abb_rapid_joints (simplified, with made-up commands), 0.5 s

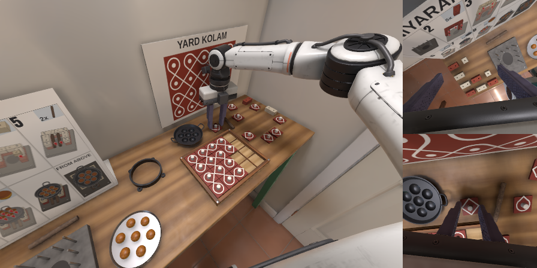R joints 100 25 -113 61 107 -79 26, 594 -211 30, -1 0 -100, 11 -99 0, 40. L joints 31 117 -8 117 123 -100 21, 276 430 238, 0 0 -100, 0 -100 0, 128. Torso joints 328. Base. Head -16 45. Camera 148 -22 449, 68 -19 -71, -27 -96 0
T_ROB_R: MoveAbsJ [99.5,24.7,-112.5,60.7,107.1,-78.8,26.2], v10, fine, tool0;
T_ROB_R: g_MoveTo 40.4;
T_ROB_L: MoveAbsJ [31.1,117.1,-8.1,117.1,122.6,-100.4,20.8], v10, fine, tool0;
T_ROB_L: g_MoveTo 128.0;
Set_torso [327.9];
Set_base [0.0,0.0,0.0];
Set_head [-15.9,45.0];

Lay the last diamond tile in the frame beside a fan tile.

T_ROB_R: MoveAbsJ [99.3,25.4,-112.7,62.3,106.2,-77.5,27.2], v20, fine, tool0;
T_ROB_R: g_MoveTo 0.4;
T_ROB_L: MoveAbsJ [31.2,117.1,-8.2,117.1,122.6,-100.4,20.8], v10, fine, tool0;
